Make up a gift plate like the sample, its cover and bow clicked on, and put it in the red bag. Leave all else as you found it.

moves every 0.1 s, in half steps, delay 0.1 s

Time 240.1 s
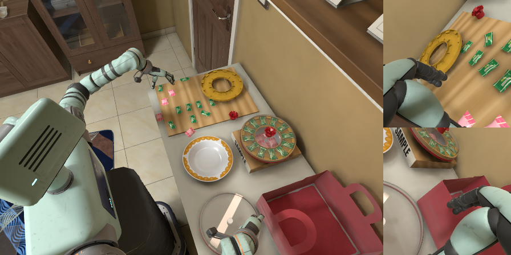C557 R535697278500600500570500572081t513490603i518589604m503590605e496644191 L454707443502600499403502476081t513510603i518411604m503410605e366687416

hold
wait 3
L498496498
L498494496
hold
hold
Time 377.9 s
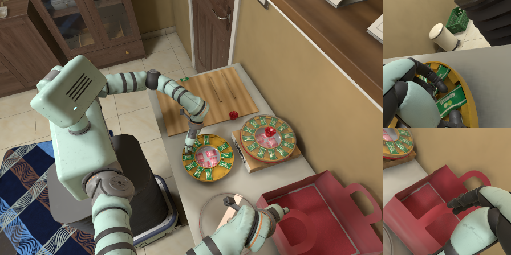C557 R546678283500600500590500543081t513490603i518589604m503590605e462636235 L488731371500600501529499596019t514483591i514439592m505462554e444693441

L485492618500488502500m500500505
L485498628500486502500m500500504
L483500628500486500500
L483500628500486500500
L483500628500486502500
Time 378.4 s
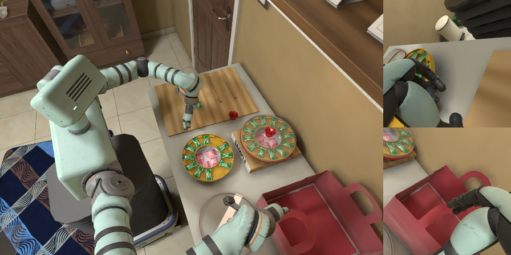C557 R546678283500600500590500543081t513490603i518589604m503590605e461636235 L485729403500600499517501599022t513485591i513436591m505463562e428691460

L483500630500486502500
L483500630500486500500
L485500628500486500500
L485500628500486500500
L483500628502486500500
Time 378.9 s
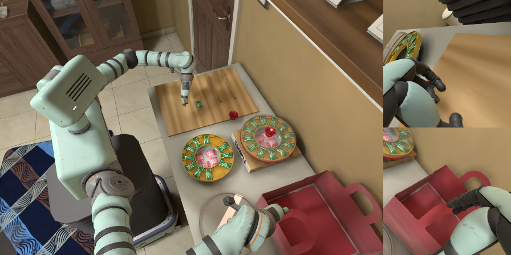C557 R546678283500600500590500543081t513490603i518589604m503590605e461636235 L481730439500600498503502600022t513485591i513436591m505463562e413687471

L483500628502486500500
L485500624500486500500
L487502614500488500500
L489510596502490500500
L492518574502492500500
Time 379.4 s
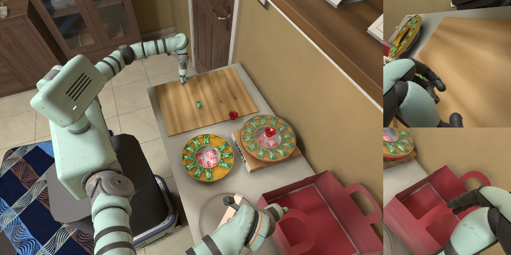C557 R546678283500600500590500543081t513490603i518589604m503590605e461636235 L477730473501600497490503599022t513485591i513436591m505463562e410684473

L495514540
L496504510502498502500
hold
L498496498502500500500
L500498498502502500500
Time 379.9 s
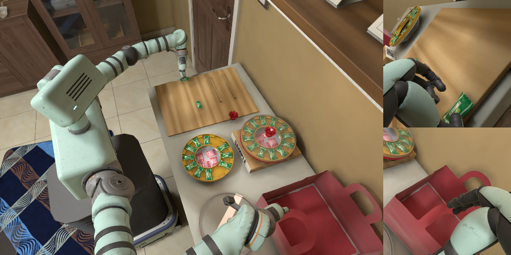C557 R546678283500600500590500543081t513490603i518589604m503590605e461636235 L476733484500600497486503599022t513485591i513436591m505463562e414684471

L506504498502510500500
L512510498502518500500
L508516498500514500500
L500520498
L496522500e510518486
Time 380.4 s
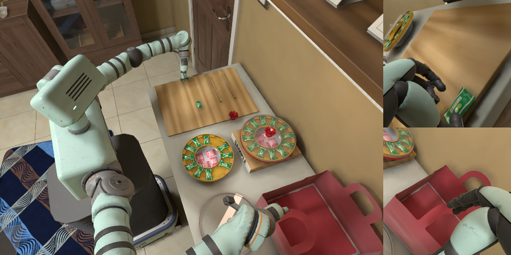C557 R546678283500600500590500543081t513490603i518589604m503590605e462636235 L478736484500600498495502600022t513485591i513436591m505463562e421684468

L496520500t500497500i500503500e510518486
L496512498t501495500i501505500e508510492
Lt501495500e504502494
Li501505500
Li500505500
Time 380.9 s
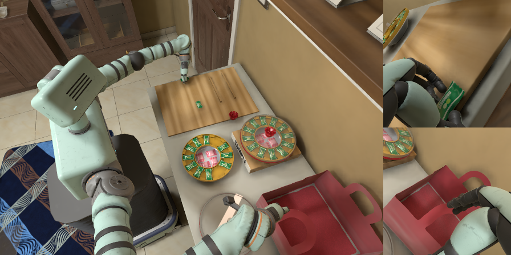C557 R546678283500600500590500543081t513490603i518589604m503590605e461636235 L478741484500600498495502600017t514481591i514440591m505463562e422688466

Li500503500
Lt500501499i500501499
Lt500498499i501502499m500500497
L498494498
L502480488500496500500t500496499i500504499
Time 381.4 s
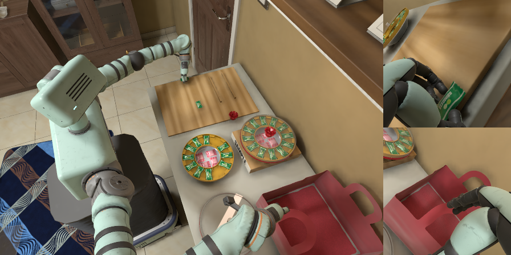C557 R546678283500600500590500543081t513490603i518589604m503590605e461636235 L478741484500600498495502600015t514481590i514443591m505463562e422688466

L507466474502492500500i500504499m500500497
L515468446500486498500t500497499i500505499
L524476421500480498500m500500497
L531484403500476500500t500497499m500500497
L537486391498474500500
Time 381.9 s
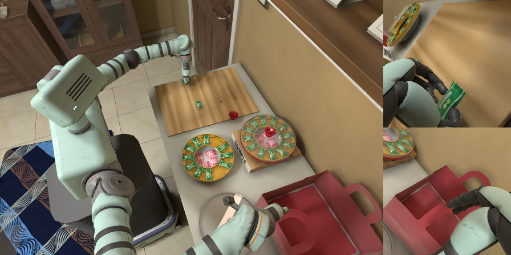C557 R546678283500600500590500543081t513490603i518589604m503590605e461636235 L482735472500600500485500599013t514479590i514444592m506463557e414688470

L539486385498472500500
L539486385498472498500
L539486385498472498500
L539486385498472500500
L541486385500472498500
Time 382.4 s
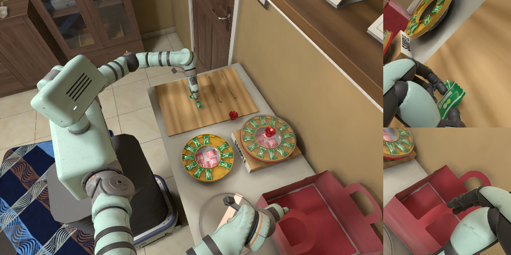C557 R546678283500600500590500543081t513490603i518589604m503590605e462636235 L493732441500600500460500592013t514479590i514443592m506463555e414692469

L541486383500472498500
L539486383498472498500
L539486385498472500500
L541486385500472500500
L539486385500472498500
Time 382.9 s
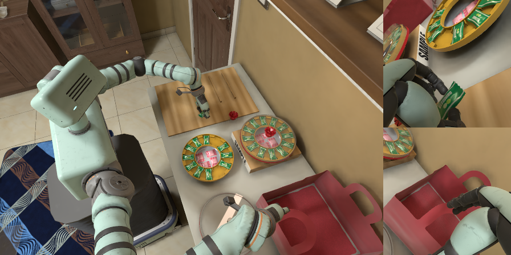C557 R546678283500600500590500543081t513490603i518589604m503590605e462636235 L504728410499600500437499578013t514479590i514443592m506463555e427693461

L537486391500474498500
L535488399500476498500
L530498413500478498500
L522506431500482498500
L511506462
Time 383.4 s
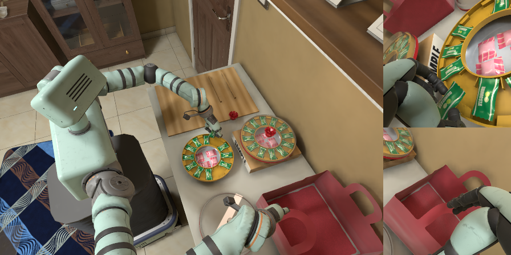C557 R546678283500600500590500543081t513490603i518589604m503590605e461636235 L515727381499600501421499561013t514479590i514443592m506463555e443690445

L502500488
L498496500500498500500
hold
hold
L498506502498506498500
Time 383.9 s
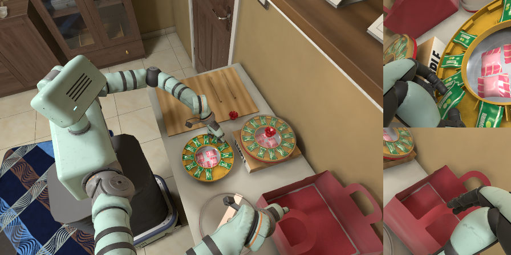C557 R546678283500600500590500543081t513490603i518589604m503590605e461636235 L517728376499600501418499557013t514479590i514443592m506463555e446690441

L498516502498510498500
L498518502498508498500
L498514502t500498500i501504499
L496506502t500499500i500501500
Lt500501500i500499500
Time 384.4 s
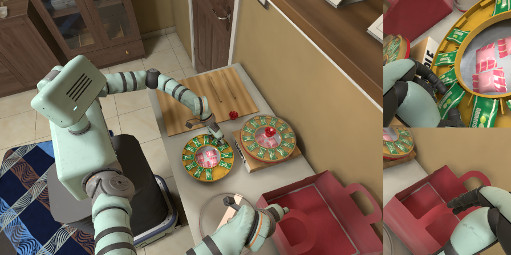C557 R546678283500600500590500543081t513490603i518589604m503590605e461636235 L517732376500600499421501561013t514479591i514443592m506463555e445693441

Li500499500
Lt500502500i500498500
Lt500502500
L496494504500498500500t500503500i500498500
L491484526498488502500t499504499i499495499m500500503
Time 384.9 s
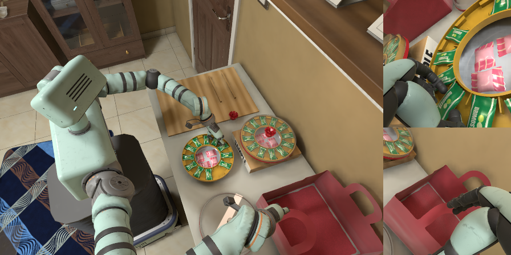C557 R546678283500600500590500543081t513490603i518589604m503590605e461636235 L517732376500600499421501561016t514481591i514441592m506463555e444694441

L483476552494474504500m500500505
L474482581488462504500m500500505
L469492599486454504500t500501500i500499500m500500504
L465498609484450504500m500500503
L463502611484448504500
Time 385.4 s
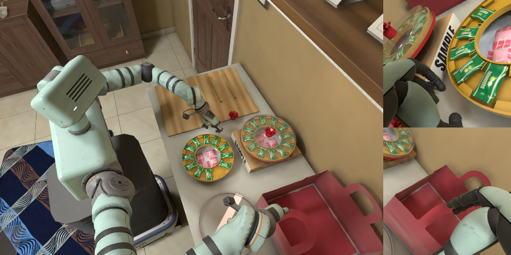C557 R546678283500600500590500543081t513490603i518589604m503590605e461636235 L512729393498600492407502537023t513485590i513436591m506463560e435693453

L465502611484448502500e423512552
L465502607484450500500
L465502603486452500500
L466504595486454498500
L472512579488462496500
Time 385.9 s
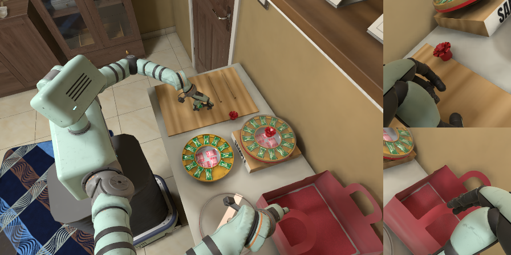C557 R546678283500600500590500543081t513490603i518589604m503590605e461636235 L503730423505597476401502488023t513485590i513436591m506463562e413695468

L478520563492470496500
L487514534496484498500
L496502508500496500500
hold
hold
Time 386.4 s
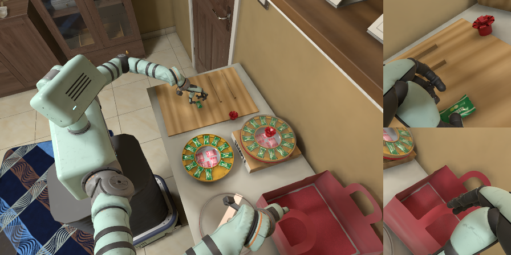C557 R546678283500600500590500543081t513490603i518589604m503590605e462636235 L499733436513595471406503466023t513485590i513436591m506463562e403696472

hold
hold
Le504486504
Le506460512
Le510442516
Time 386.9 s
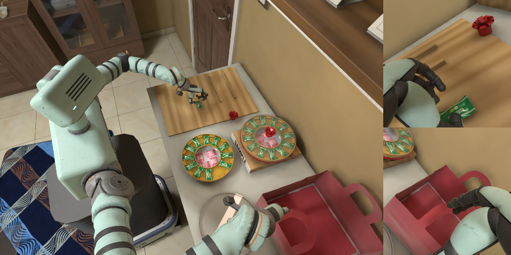C557 R546678283500600500590500543081t513490603i518589604m503590605e462636235 L499733436513595472406503466023t513485590i513436591m506463562e403695472

Le512438514
Le514440510
Le514446506
hold
hold
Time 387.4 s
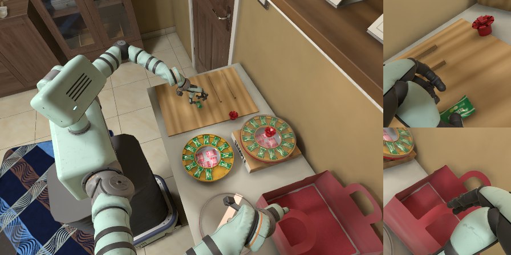C557 R546678283500600500590500543081t513490603i518589604m503590605e462636235 L499733436513595472406503466023t513485590i513436591m506463562e406679475

hold
L498516502500498500500
L498534502
L498534502500498500500
L496524500t500498500i500503500
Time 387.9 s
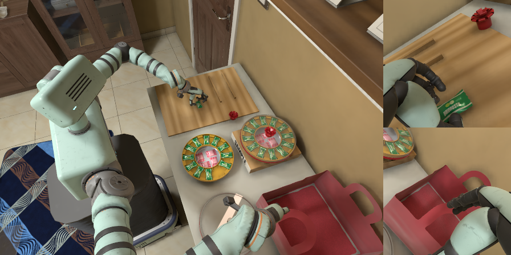C557 R546678283500600500590500543081t513490603i518589604m503590605e462636235 L499738436513595472406502465023t513485590i513436591m506463562e407681475

L498510500t500496500i500505500
L498502500
Li500505500
Lt500498501i500505500
Lt501497501i501505500
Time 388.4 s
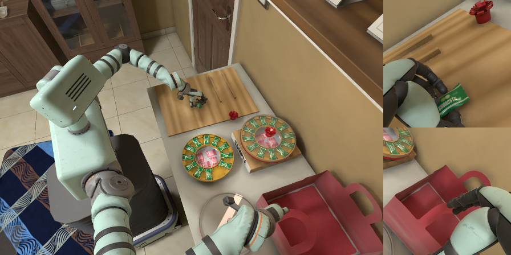C557 R546678283500600500590500543081t513490603i518589604m503590605e462636235 L499741436513595472406502465017t514482590i514442592m506463562e407683474

Lt501497501i501505500
Lt500501500i500501500
Lt499498499i500503498m500500499
Lt499497499m500500497
L498496498t500496499i501504498
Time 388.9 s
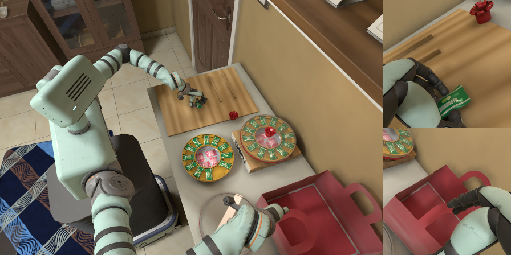C557 R546678283500600500590500543081t513490603i518589604m503590605e462636235 L499741436513595472406502465015t514481590i514445591m506463561e407683474

L498476496m500500497e504482502
L500452488498498500500m500500497
L505438466498496500500t499499500i500503500
L510434440500496500500
L516450412500494500500i500503499
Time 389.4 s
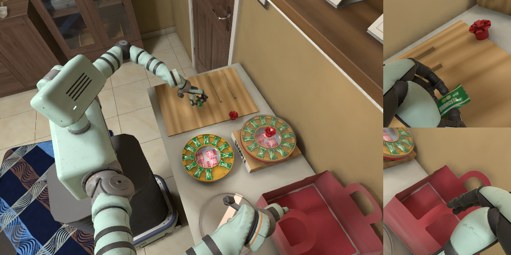C557 R546678283500600500590500543081t513490603i518589604m503590605e462636235 L500731430513595472407502463013t514480591i514444592m506463557e409678475

L521470391500494500500t500499499
L523486381500494502500
L523494379500492502500e592510436
L521496379500492500500e590508426
L521496379500494498500t500498499i501504499e584508416
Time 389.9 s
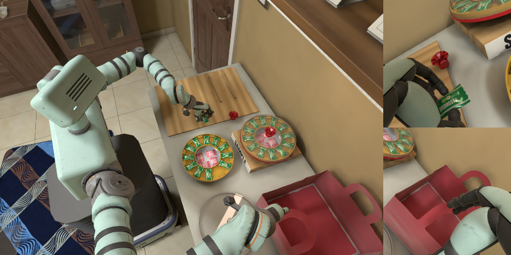C557 R546678283500600500590500543081t513490603i518589604m503590605e462636235 L507725399514595473410501457013t514480591i514444592m506463557e430679462

L521496379498494500500m500500499e578508408
L521496379498494500500i501505498e571506400
L521498379500494500500m500500498e563504392
L521496381500494500500e551502387
L519496385498494498500e539500387
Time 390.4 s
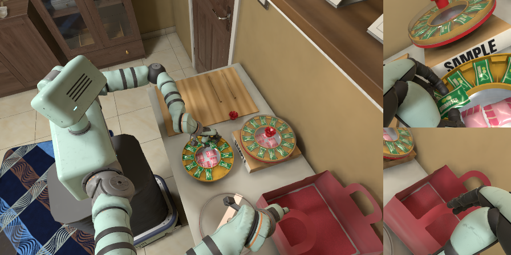C557 R546678283500600500590500543081t513490603i518589604m503590605e462636235 L513725365515595474413500451013t514479591i515445591m506463555e451681436

L519498393498494498500
L516506412498494500500
L512514432
L505508464500498498500
L500500492
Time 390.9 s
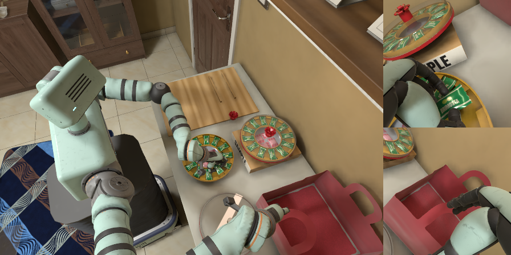C557 R546678282500600500590500543081t513490603i518589604m503590605e462636235 L518728340516595474415499447013t514479591i515445591m506463555e458681408

Lt500498498i500503499
Lt500499498i500502500
Lm500500501
Lt500499499m500500502
L498500500498496500500
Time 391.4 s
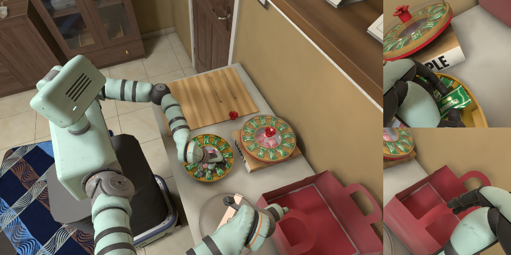C557 R546678283500600500590500543081t513490603i518589604m503590605e462636235 L518728340516595474415500447013t514480590i514445592m506463555e458682406

L498506502498490500500e502494490
L498510502500490498500
L498512500e502490488
L498508500500498500500i500501500e502490492
L498502502t500500499i500501500e502496496
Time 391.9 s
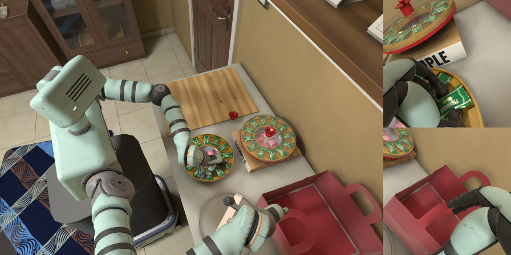C557 R546678283500600500590500543081t513490603i518589604m503590605e462636235 L519731340518595475419500442013t514480591i514445592m506463557e458680404

Lt500501500i500499500
Lt500502500i500498500
Lt500503500i500497499
Li500498500
L496496500t499500500i500497500m500500503
